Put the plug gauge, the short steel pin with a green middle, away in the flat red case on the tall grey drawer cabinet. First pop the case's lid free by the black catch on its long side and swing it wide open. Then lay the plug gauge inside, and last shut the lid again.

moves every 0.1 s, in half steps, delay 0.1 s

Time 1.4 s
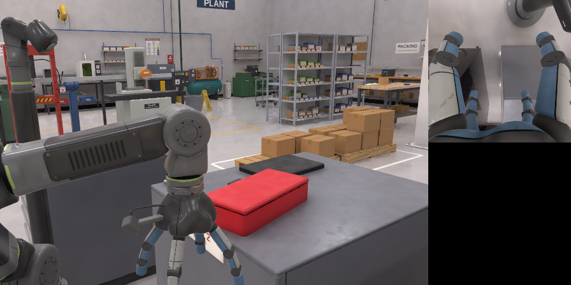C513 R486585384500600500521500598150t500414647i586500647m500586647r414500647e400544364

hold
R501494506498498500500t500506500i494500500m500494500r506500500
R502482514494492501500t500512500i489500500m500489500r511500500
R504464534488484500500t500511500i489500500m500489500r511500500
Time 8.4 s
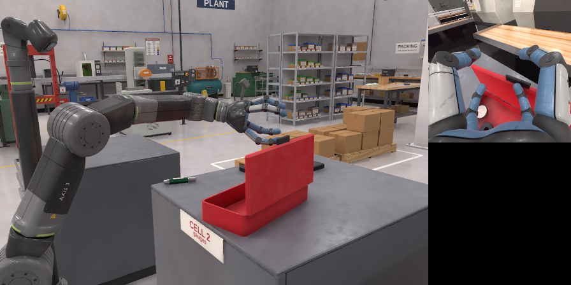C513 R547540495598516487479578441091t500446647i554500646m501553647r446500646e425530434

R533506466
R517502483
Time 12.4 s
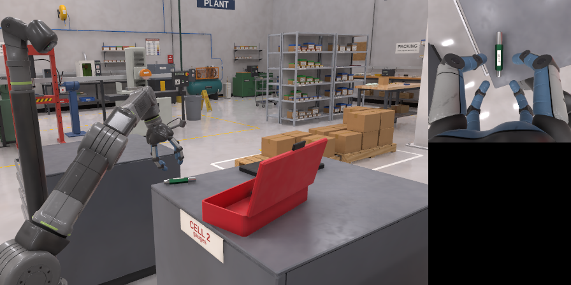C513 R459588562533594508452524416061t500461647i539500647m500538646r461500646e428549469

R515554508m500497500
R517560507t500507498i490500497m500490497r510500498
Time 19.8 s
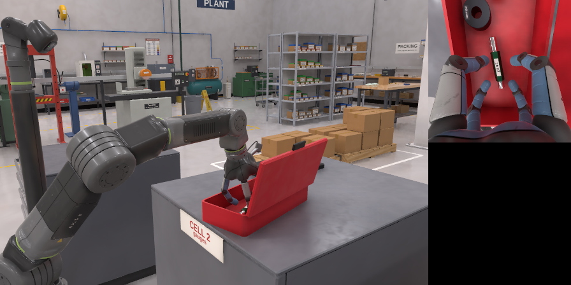C513 R523590493524593526506525403063t500461647i539500647m500540647r460500647e445540411

R530376487520514485500
R538374483525520480500
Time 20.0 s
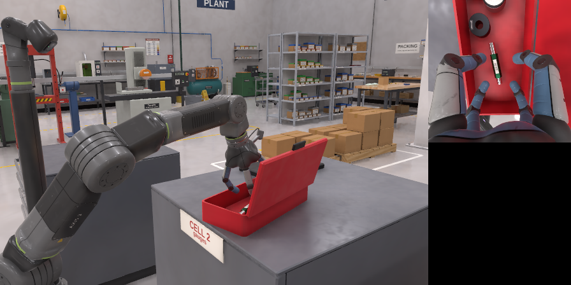C513 R525580492529591529504530405073t500456647i544500647m500544647r456500647e444540410

R543374481528522475500e478488477
R547378478530524475500e480490475
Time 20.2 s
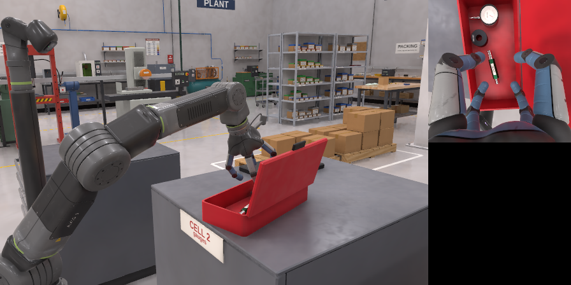C513 R529569491537587534500537407074t500455647i545500647m500545647r455500647e442539408

R551380475532524472500e482492479
R557384474532524472500
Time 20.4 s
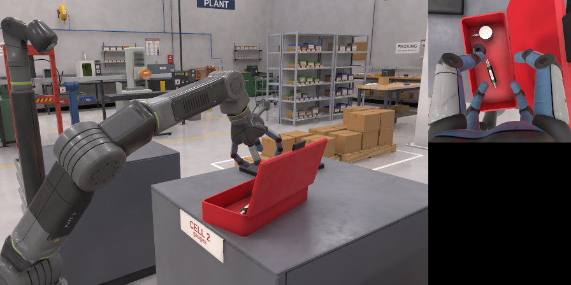C513 R534559489545580539497545411075t500455647i545500647m500545647r454500647e440538406

R562390469532524472500
R569398466532524472500
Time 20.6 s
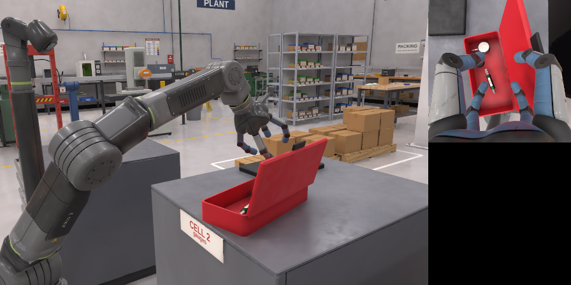C513 R539549487554572543495553416075t500455647i545500647m500545647r454500647e439537405

R576418459530522475500
R579444454527520477500
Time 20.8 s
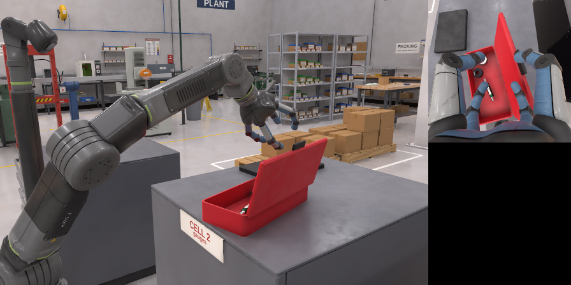C513 R545541484562564545494561421075t500455647i545500647m500545647r454500647e439537405

R575482453519516483500
R562514459512510488500
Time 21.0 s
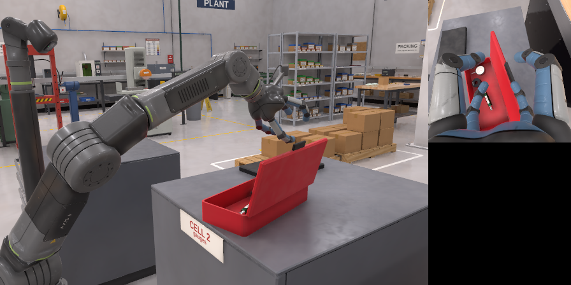C513 R552538480568558545493567426075t500455647i545500647m500545647r454500647e440538403

R538538473507506493500
R518552487
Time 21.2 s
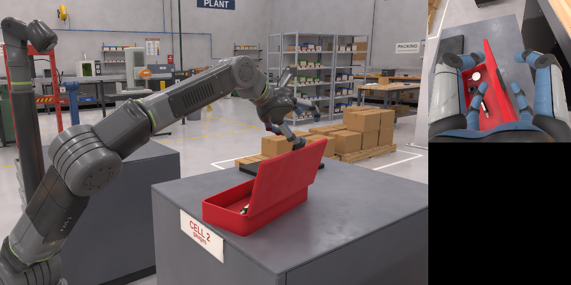C513 R556540477570555545493569428075t500455647i545500647m500545647r454500647e441540401

R502554500
R495552505
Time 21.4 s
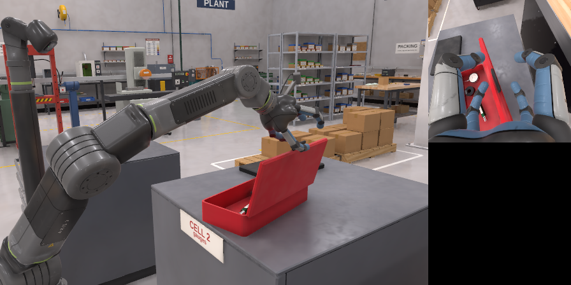C513 R557545476571554545493569428075t500455647i545500647m500545647r454500647e440539399

R493542507
R495530505
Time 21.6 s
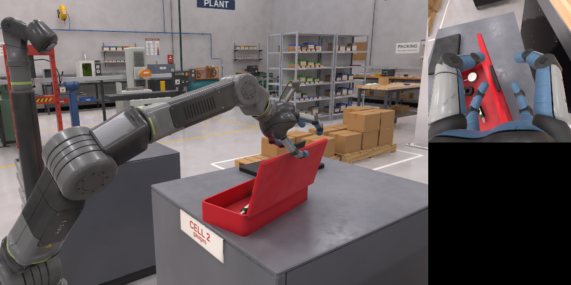C513 R556549477571554545493569428075t500455647i545500647m500545647r454500647e439539398

R497518505
hold
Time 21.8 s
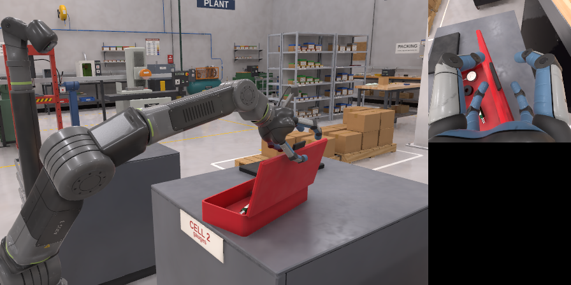C513 R556551477571554545493569428075t500455647i545500647m500545647r454500647e439539398

hold
hold
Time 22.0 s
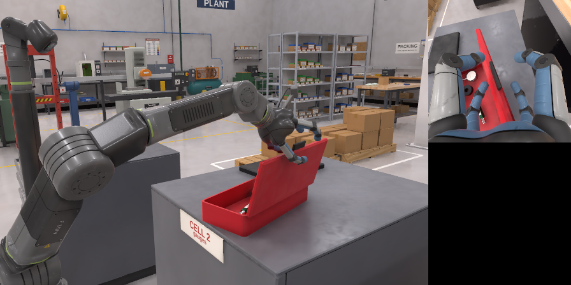C513 R556551477571554545493569428075t500455647i545500647m500545647r454500647e438539398

hold
R491498510496496499500t500503499i496500499m500496499r504500499
R483494519491494497500t500506498i491500498m500491498r509500498
R466492538485488494500t500502499i497500499m500497499r503500499
